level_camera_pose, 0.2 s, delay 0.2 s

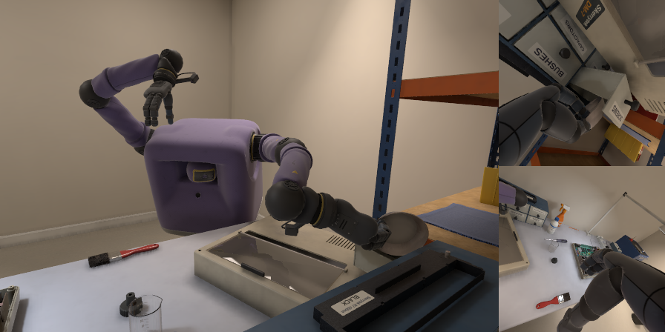R -246 22 781, 0 100 0, -21 0 -98, 83, tips 17 -11 104, 26 92 107, 7 92 107. L 254 212 518, 78 4 63, -57 -38 73, 0, tips 17 -35 104, 26 -47 106, 7 -47 106. Camera 390, 0 18 98, 100 -2 0
R439506445500600500479500402083t500500500i500500500m500500500 L564553380578504563443462573000t500500500i500500500m500500500

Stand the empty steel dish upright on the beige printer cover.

R438506445 Lt507462473i500529478m500520488
